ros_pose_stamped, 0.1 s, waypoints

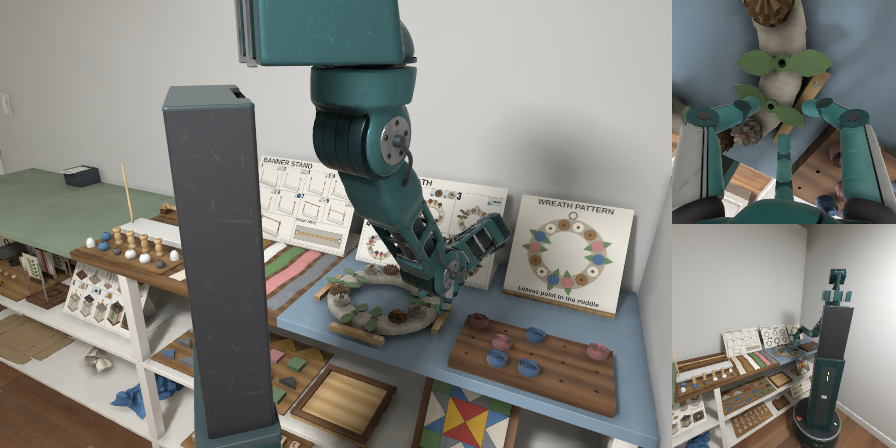R 411 319 917, -11 12 -99, 68 -72 -16, 55, tips 0 -41 153, 29 17 153, -29 17 153. Base. Camera -127 -572 1535, 27 89 -38, 96 -29 0
pose: {position: {x: 0.4112, y: 0.3188, z: 0.9169}, orientation: {x: -0.926, y: -0.368, z: 0.027, w: 0.078}}
gripper: {position: 0.0549}
thumb: {thumb_x: 0.0000, thumb_y: -0.0410, thumb_z: 0.1527}
index: {index_x: 0.0288, index_y: 0.0166, index_z: 0.1527}
middle: {middle_x: -0.0286, middle_y: 0.0165, middle_z: 0.1526}
base: {forward: 0.0000, left: 0.0000, turn_left: 0.000}

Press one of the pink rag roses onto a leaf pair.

pose: {position: {x: 0.4252, y: 0.3210, z: 0.9404}, orientation: {x: -0.912, y: -0.404, z: -0.018, w: 0.067}}
gripper: {position: 0.0462}
thumb: {thumb_x: 0.0000, thumb_y: -0.0378, thumb_z: 0.1522}
index: {index_x: 0.0254, index_y: 0.0142, index_z: 0.1509}
middle: {middle_x: -0.0252, middle_y: 0.0141, middle_z: 0.1508}
base: {forward: 0.0006, left: 0.0000, turn_left: 0.000}
